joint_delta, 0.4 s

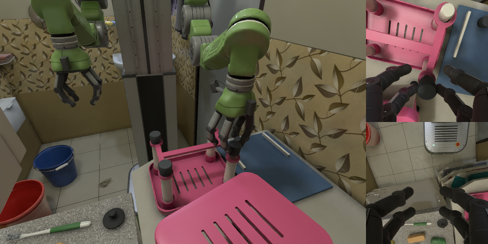R joints 1 -60 89 90 106 164 14, 334 -203 232, 0 0 -100, 0 100 0, 39, tips 18 -28 147, 18 27 146, -18 27 146, -18 -27 146. L joints -1 4 45 65 118 151 48, 538 191 173, 0 0 -100, -34 94 0, 48, tips 18 32 146, 18 -32 146, -18 -20 149, -18 21 150. Torso joints 839. Base. Camera 901 2 487, -82 15 -55, 18 98 -1

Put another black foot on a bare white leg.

R500500500500500500500501t500500500i500501500m500501500r500499500 L500502475517519476520501t500500500i500500500m500516495r500484495
